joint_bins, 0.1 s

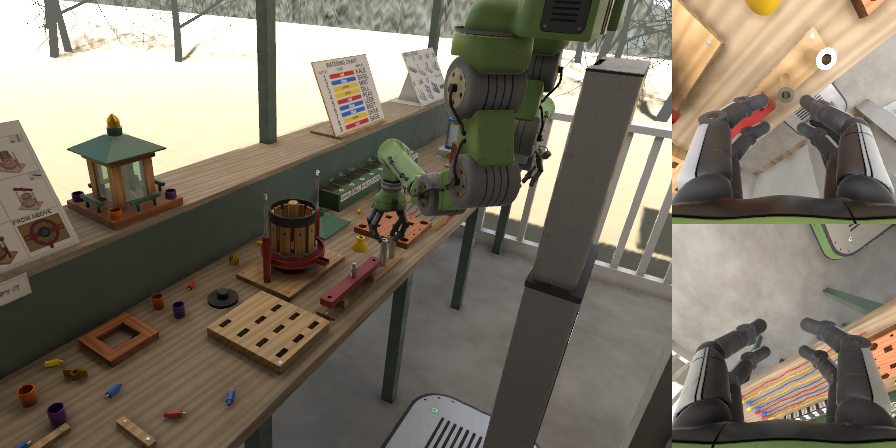R joints 85 -24 73 60 126 140 -14, 112 -579 209, 0 0 -100, 57 82 0, 36, tips 19 -26 146, 18 26 146, -18 25 146, -18 -25 146. L joints -43 -19 66 48 141 116 -131, 371 -77 123, 0 0 -100, -71 -71 0, 34, tips 18 25 147, 18 -25 147, -18 -25 146, -18 24 146. Torso joints 808. Base. Camera -174 1090 785, 47 -76 -44, -84 -55 5

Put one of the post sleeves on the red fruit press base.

128 128 128 128 128 128 128 74 128 128 128 128 128 128 128 128 128 128 128 128 128 129 127 128 128 127 128 69 128 128 128 128 128 128 128 128 128 128 128 128 128 128 128 128
